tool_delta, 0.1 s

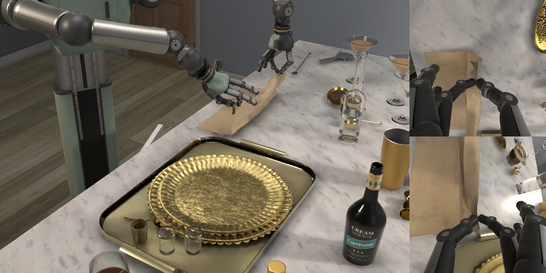R 105 740 1491, 63 75 22, 75 -51 -41, 0, tips 0 -8 145, 23 77 145, 0 8 147, -23 78 145. L 293 737 1772, 3 100 -2, 84 -4 -54, 0, tips 0 6 145, 23 -77 145, 0 -12 146, -23 -78 145. Camera 861, 0 50 86, 100 0 0

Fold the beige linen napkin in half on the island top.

R503469495512499507500t500511495i500500500m500483492r500500500 L498464508503500498500t500480488i500500500m500532482r500500500
